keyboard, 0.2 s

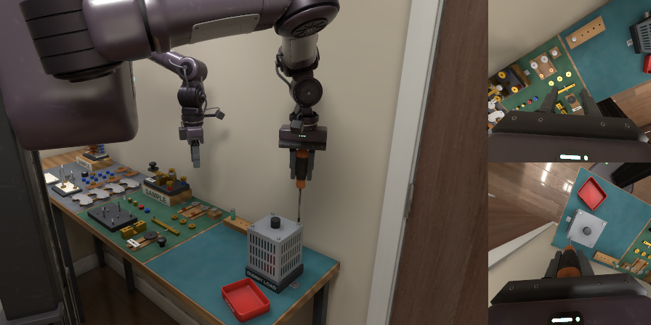R 138 345 819, 0 100 0, -97 0 24, 29. L -161 399 1069, 0 100 0, 24 0 -97, 44. Base. Camera 647, 0 36 93, 100 1 0

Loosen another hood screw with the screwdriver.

R> f5 q2 x29
